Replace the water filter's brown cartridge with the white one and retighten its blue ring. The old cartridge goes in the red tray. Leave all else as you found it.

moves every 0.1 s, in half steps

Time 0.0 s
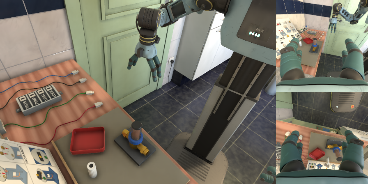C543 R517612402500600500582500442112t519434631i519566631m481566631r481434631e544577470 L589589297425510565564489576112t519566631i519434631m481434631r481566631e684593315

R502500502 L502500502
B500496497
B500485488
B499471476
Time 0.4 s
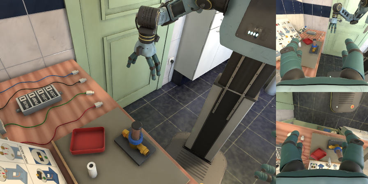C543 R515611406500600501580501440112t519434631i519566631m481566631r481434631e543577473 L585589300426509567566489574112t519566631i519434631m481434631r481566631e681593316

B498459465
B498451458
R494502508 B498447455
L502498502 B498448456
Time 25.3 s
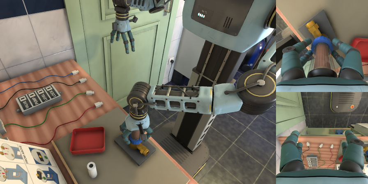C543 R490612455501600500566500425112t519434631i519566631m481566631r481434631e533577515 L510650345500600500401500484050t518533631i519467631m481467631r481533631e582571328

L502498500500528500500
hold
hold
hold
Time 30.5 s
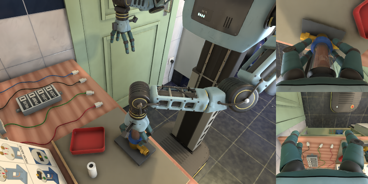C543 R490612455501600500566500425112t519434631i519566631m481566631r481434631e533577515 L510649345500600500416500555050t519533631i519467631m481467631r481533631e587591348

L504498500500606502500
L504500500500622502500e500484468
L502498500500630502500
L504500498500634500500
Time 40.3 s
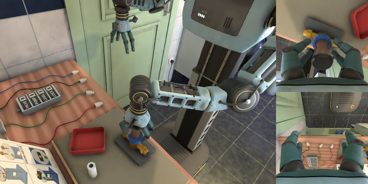C543 R490612455501600500566500425112t519434631i519566631m481566631r481434631e533578515 L510643345500600500409500542053t519534631i519465631m481465631r481535631e587591347

Lt500495500i500505500m500505500r500495500
Lt500494500i500505500m500505500r500495500
Lt500494500i500505500m500505500r500495500
Lt500494500i500505500m500505500r500495500
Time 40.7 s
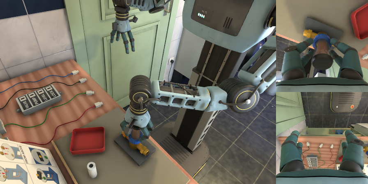C543 R490612455501600500566500425112t519434631i519566631m481566631r481434631e533578515 L510643345500600500409500542039t518527632i519472631m481472631r481529631e587591347

Lt500494500i500505500m500505500r500495500
Lt500494500i500505500m500505500r500495500
Lt500494500i500505500m500505500r500495500
Lt500494500i500505500m500505500r500495500
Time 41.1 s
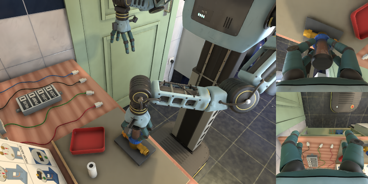C543 R490612455501600500566500425112t519434631i519566631m481566631r481434631e533578515 L510643345500600500409500542026t518520632i519477631m481477631r481523631e587591347

Lt500494500i500505500m500505500r500495500
Lt500500499i500505500m500505500r500495500
L504500498t500501499i500505500m500500499r500495500
Lt500497499i500501499m500502499r500498499
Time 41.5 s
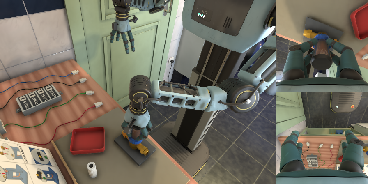C543 R490612455501600500566500425112t519434631i519566631m481566631r481434631e533578515 L510643345500600500409500542020t519518631i519482631m481480631r481519632e587591347

Lt500491498i500507497m500509497r500491497
Lt500486496i500514495m500517495r500484494
Lt500487495i500516494m500518494r500483493
Lt500491496i500512495m500514495r500487495
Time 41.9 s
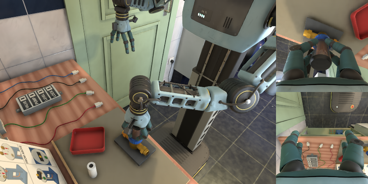C543 R490612455501600500566500425112t519434631i519566631m481566631r481434631e533578515 L510643345500600500409500542015t519514631i519483630m481481631r481517631e587591347

Lt499491497i500512496m500514495
hold
R504498492500502500500t500512500i500488500m500488500r500512500e488494501 L504496500
R503498476498508498500e466482502 L504490500
R503496446496514496500t500511499i500489499m500489499r500511499e430464502 L504486500
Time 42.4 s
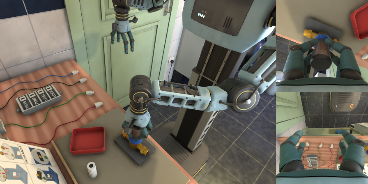C543 R490612453501600500564499423094t519445631i519556632m481556632r481444632e531577515 L511643345500600500409500542015t519515631i519483631m481481631r481517631e587591347

R504496416494522492500t500510499i500490499m500490499r500510499e390440496 L502484500i500513495m500515494r500487495
R506496394491528490500t500512500i500489500m500489500r500511500e365424481 L502482500i500512495m500514495
R508498381491534486500t500513500i500488500m500488500r500512500e362430457 L502480500
R510500379491538486500t500513500i500488500m500488500r500512500e384466436 L502474500
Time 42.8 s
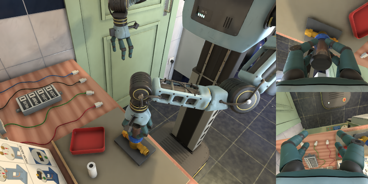C543 R491612434507600496550493414068t519459631i519543631m481543631r481457631e510566512 L510640345500600500409500542015t519515631i519483630m481481631r481517631e587591347

R511504377489542487500t500511500i500488500m500488500r500512500e423528416 L504460500
R515506371489544487500t500505500i500490500m500490500r500510500 L504446500
R523510365487542487500t500504500i500495500m500495500r500505500 L504434500
R527512364487542487500i500497500m500497500r500503500 L502430500t500490496i500514495m500516494r500486495
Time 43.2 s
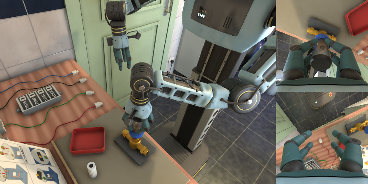C543 R494614413513598488525485404049t519468631i519533631m481533631r481467631e499574496 L511631345500600500409500542015t519515631i519483630m481481631r481517631e586590346

R529514372487542487500t500511498i500485497m500485497r500515497 L502430500t500488495i500516493m500518493r500484493
R526514392487542485500t500503499i500495499m500495499r500505499 L506430496498500504500t499487495i500518493m500520492r500482493
R522512421487544485500t500498500i500501500m500501500r500499500 L515428487493500510500e511496477
R517510445487546485500t500495501 L534436468487500519500
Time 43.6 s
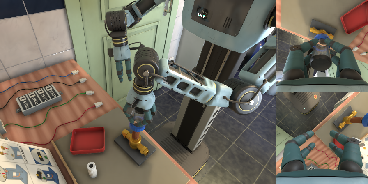C543 R498616395517596478499478402041t519471630i519528630m481528630r481472630e500585480 L511618343496600498409497542014t519514631i519484630m481481631r481517631e586589344

R516508457489546487500 L559458443483500525500
R516508463489546487500 L578482418482500529500
R516508463489544487500 L589498403482500529500
R514508463489544487500 L589504401482500529500e636518455
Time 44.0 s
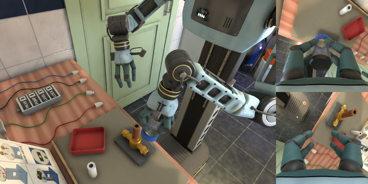C543 R500618389518593468471474408045t519469631i519531631m481531631r481469631e504590478 L524615329479597487411486543014t519514631i519484630m481481631r481517631e602593337

R514510465489544485500 L585504407481500527500
R514510465489546485500 L574504420483500523500t499490496i501515494m501518493r501484494
R514510467489546485500 L557502441487500517500t499492497i501512495m501514495r501488495
R514510467489546487500 L538500462491500511500m501514495
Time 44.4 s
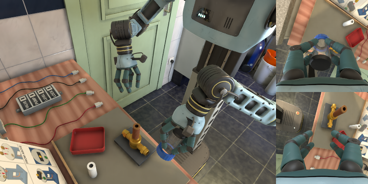C543 R502620382517589458445473421045t519469631i519531631m481531631r481469631e509594477 L536616316466592479413478544015t519514631i519483630m481481631r481517631e623594332

R514512467489544487500 L519500481494500506500i501512496r501488496
R514512467487544487500 L508500492i501512496m501514495r501488496
R516512467487544485500e550526489
R516512469489544485500e551526487
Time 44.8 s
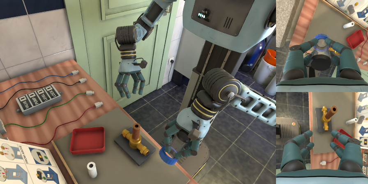C543 R505622376512585448424474441045t519469631i519531631m481531631r481469631e516598475 L537616314464591477414477545015t519514631i519483631m481481631r481517631e628594332

R518512469489546485500 L502498502
R516512469489546487500
R518512469489546487500
R518514469489544487500
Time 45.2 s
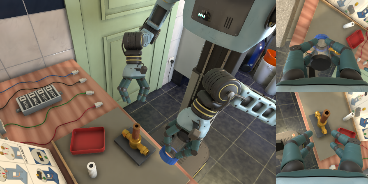C543 R507624370504581441409479465045t519469631i519531631m481531631r481469631e526602473 L537616314465591477413478545015t519514631i519483631m481481631r481517631e628594332

R518514469489544487500
R518514469489544487500
R518514469489546485500
R518514469489546485500
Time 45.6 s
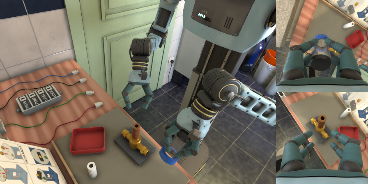C543 R510627364495577436401487492045t519469631i519531631m481531631r481469631e536605469 L537616314465591477413478545015t519514631i519483631m481481631r481517631e627594332

R520514471489544485500
R520514471489544487500
R519514473491542488500
R517512477491536488500
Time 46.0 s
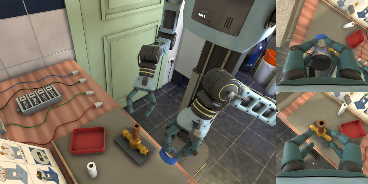C543 R513629359484574435402496518045t519469631i519531631m481531631r481469631e548606465 L537616314465591477413478545015t519514631i519483631m481481631r481517631e627594332

R513508483494528492500
R509506489496518494500
R506504496498510496500 Li501512495m501515494r501487495
R502500500 Li501512495m501515494r501487495
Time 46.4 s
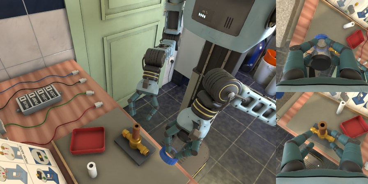C543 R514631357480574435404500529045t519469631i519531631m481531631r481469631e554606462 L537616314465591477413478545015t519514631i519483630m481481631r481517631e627594332

Li501512495m501515494r501487495
Lt499492498i501512496m501515495r501487496
Li501512496m501515495r501487496
Li501512496m501514495r501487496
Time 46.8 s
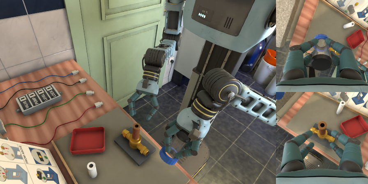C543 R514631357480573435404500529045t519469631i519531631m481531631r481469631e554606462 L537616314465591477413478545015t519515631i519483630m481481631r481517631e627594332

Li501512496m501514495r501487495
Li501512496m501514495r501487495
R500498504 L498498504i501512496m501514495r501487495
Li501512495m501514495r501487495
Li501512495m501514495r501487495
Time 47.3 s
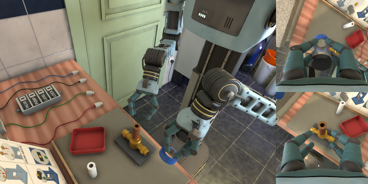C543 R514630357480573435404500529045t519469631i519531631m481531631r481469631e554606462 L537616314465591477413478545015t519515631i519483630m481481631r481517631e627594332

Li501512495m501514495r501487495
Li501512496m501514495r501487495
Li501512496m501514495r501487495
Rt500503500i500497500m500497500r500503500 Li501512496m501514495r501487495
R500506498t500506499i500491499m500491499r500509499 Li501512495m501514495r501487495
R495514490t500502500i500498500m500498500r500502500 Li501512495m501514495r501487495
R491524478 Li501512495m501514495r501487495
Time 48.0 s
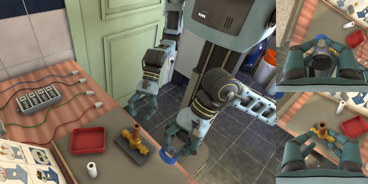C543 R514631356480573435404500529036t519473630i519526630m481526630r481474630e554606461 L537616314465591477413478545015t519515631i519484630m481481631r481517631e627594332

R486534471500502500500 Li501512496m501514495r501487495
R486536469 Li501512496m501514495r502487495
R489534473 Li502512496m502514495r502487495
R493524480 Li502512496m502514495r502487495
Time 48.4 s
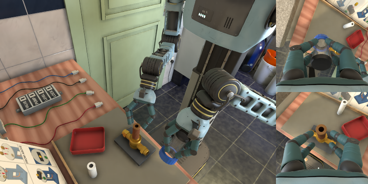C543 R512637351480574435405500530040t519472631i519528631m481528631r481472631e552606457 L537616314465591477413478545015t519515631i519483631m481481631r481517631e627594332

R495516488 L502498504i502512496m502514495r502487495
Li502512495m502514495r502487495
Li502512495m502514495r502487495
Li502512495m502514495r502487495
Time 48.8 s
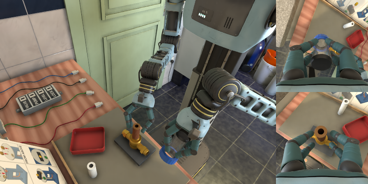C543 R511640349480573435405500530040t519472631i519528631m481528631r481472631e552606455 L537616314465591477413478545015t519515631i519484630m481481631r481517631e627594332

Li502512496m502514495r502487495
Li502512496m502514495r502487495
Lt499491497i502512496m502514495r502487495
Rt500505500i500496500m500496500r500504500 Li502512496m502514495r502487495
Li502512495m502514495r502487495
Ri500496500m500496500r500504500 Li502512495m502514495r502487495
Rt500504500i500496500m500496500r500504500 Li502512495m502514495r502487495
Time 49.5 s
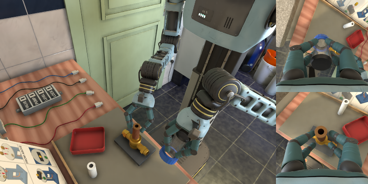C543 R511640349480573435405500530032t519476631i519525631m481525631r481475631e552606455 L537616314465591477413478545015t519515631i519483630m481481631r481517631e627594332

Rt500504500i500496500m500496500r500504500 Li502512496m502514495r502487495
Rt500499500i500496500m500496500r500504500 Li502512496m502514495r502487495
Rt500499500i500496500m500496500r500504500 Li502512496m502514495r502487495
Ri500496500m500496500r500504500 Li502512495m502514495r502487495
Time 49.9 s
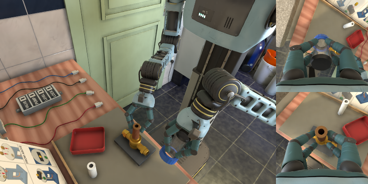C543 R511640349480573435405500530027t519477631i519520631m481520631r481480631e552606455 L537616314465591477413477545015t519515631i519483631m481481631r481517631e627594332

Ri500496500m500496500r500504500 Li502512495m502514495r502487495
Ri500501500m500496500r500504500 Li502512495m502514495r502487495
Ri500501500m500496500r500504500 Li502512496m502514495r502487495
Rm500496500r500504500 Li502512496m502514495r502487495
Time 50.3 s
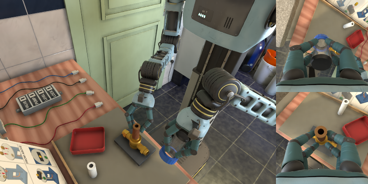C543 R511640349480573435405500530027t519477631i519520631m481515631r481485631e552606455 L537616314465591477413478545015t519515631i519483630m481481631r481517631e627594332

Rm500496500r500504500 Li502512496m502514495r502487495
Rm500496500r500504500 Li502512496m502514495r502487495
Rm500496500r500504500 Li502512495m502514495r502487495
Rm500496500r500504500 Li502512495m502514495r502487495
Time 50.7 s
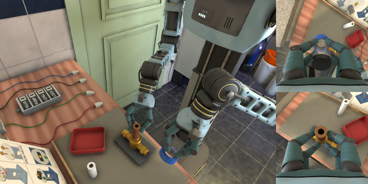C543 R511640349480573435405500530027t519477631i519520631m481511631r481489631e552606455 L537616314465591477413478545015t519515631i519483631m481481631r481517631e627594332

Rm500496500r500504500 Li502512495m502514495r502487495
Rm500496500r500504500 Li502512496m502514495r502487495
Rm500496500r500504500 Li502512496m502514495r502487495
Rt500503499i500496499m500497499r500503499 Li502512496m502514495r502487495
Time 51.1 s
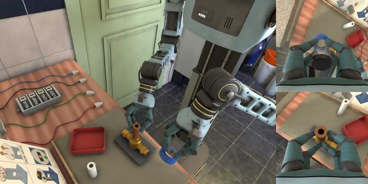C543 R511640349480573435405500530026t519477631i519519631m481507631r481493631e552606455 L537616314465591477413478545015t519515631i519483631m481481631r481517631e627594332

Rt500511497i500484495m500487493r500513493 Li502512496m502514495r502487495
Rt500518494i500474489m500477486r500523486 Li502512495m502514495r502487495
Rt500519493i500472487m500475484r500525484 Li502512495m502514495r502487495
Ri500472486m500475484r500525484 Li502512495m502514495r502487495
Li502512496m502514495r502487495
Li502512496m502514495r502487495
Li502512496m502514495r502487495
R500496504 Li502512495m502514495r502487495
R500492504 Li502512495m502514495r502487495
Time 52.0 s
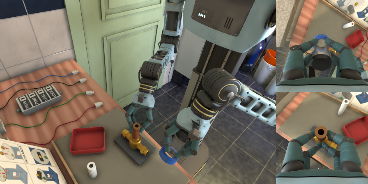C543 R511640349480574435405500530021t519480630i519517631m481505630r481495630e551606455 L537616314465591477413478545015t519515631i519483631m481481631r481517631e627594332

R500488504 Li502512495m502514495r502487495
R500484502 Li502512496m502514495r502487495
R502480502 Li502512496m502514495r502487495
R502478504 Li502512496m502514495r502487495
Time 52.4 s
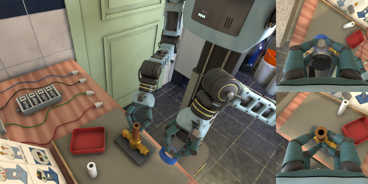C543 R511638349480574436405500530021t518479630i519517631m481505630r481495630e552606455 L537616314465591477413478545015t519515631i519483631m481481631r481517631e627594332

R502478504 Li502512495m502514495r502487495
R502480504 Li502512495m502514495r502487495
R502476504 Li502512495m502514495r502487495
R502476504 Li502512496m502514495r502487495
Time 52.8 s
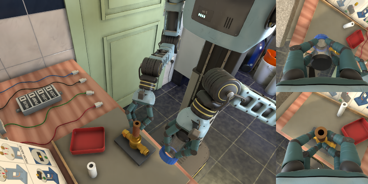C543 R511635349480574435405500530021t518480630i519517631m481505630r481495630e552606455 L537616314465591477413478545015t519515631i519483630m481481631r481517631e627594332

R500480504 Li502512496m502514495r502487495
Li502512496m502514495r502487495
Li502512496m502514495r502487495
R500500504 Li502512495m502514495r502487495
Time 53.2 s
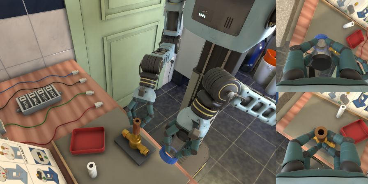C543 R511633349480573435405500530021t519480630i519517631m481505630r481495630e552606454 L537616314465591477413478545015t519515631i519483631m481481631r481517631e627594332

R500502502 Li502512495m502514495r502487494
Li502512495m502514495r502487494
R502500502 Li502512495m502514495r502487495
Li502512495m502514495r502487495
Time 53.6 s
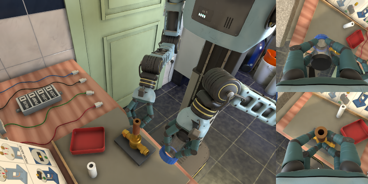C543 R511633349480573435405500530021t519480630i519517631m481505630r481495630e552606454 L537616314465591477413478545015t519515631i519483630m481481631r481517630e627594332

R500496504500502500500 Li502512495m502514495r502487495
R494484502500506500500 Lt499491496i502512495m502514495r502487495
R480474503498510502500 Li502512495m502514495r502487495
R452476503498514502500e481500483 Li502512495m502514495r502487495
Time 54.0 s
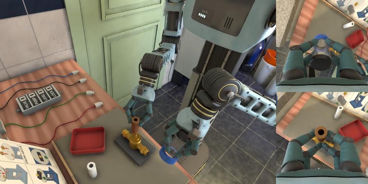C543 R509630349477573436406500533021t519480630i519517631m481505630r481495630e552606453 L537616314465591477413478545015t519514631i519483630m481481631r481517630e627594332

R422486502500518500500 Li503512496m503514495r502487495
R396496504500522500500 Li503512496m503514495r503487495
R382500504500524500500 Li503512496m503514495r503487495
R378500505500524500500 Lt499492497i503512495m503514495r503487495
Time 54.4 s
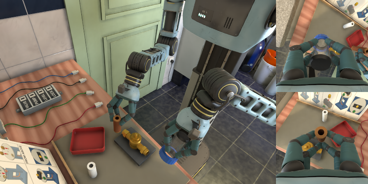C543 R491630349469573439411500545021t519480630i519517631m481505630r481495630e546606449 L537616314465591477413478545015t519514631i519483630m481481631r481517630e627594332

R378504505500526500500 Li503512495m503514495r503487495
R384518504500526500500 Li503512495m503514495r503487495
R398538505500524502500 Li503512496m503514495r503487496
R424562506500516502500 Li503512496m503514495r503487496
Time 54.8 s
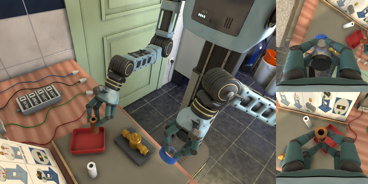C543 R472634349461573444418500557021t519480630i519517631m481505630r481495630e538604442 L537616314465591477413478545015t519514631i519483630m481481631r481517631e627594332

R452582505 Li503512496m503514495r503487495
R478592505e482496501 Li503512496m503514495r503487495
R492588504e486498503 Li503512496m503514495r503487495
R500572504 Li503512495m503514495r503487495
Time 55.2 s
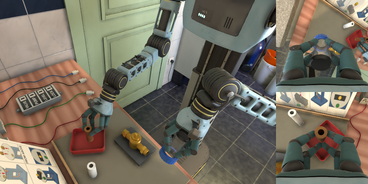C543 R467649349460573445419500559021t519480630i519517631m481505630r481495630e534603441 L537616315465591477413478545015t519514631i519483630m481481631r481517631e627594332

R502550504 Li503512495m503514495r503487495
R502528504 Li503512495m503514495r503487495
Li503512496m503514495r503487495
Li503512496m503514495r503487495
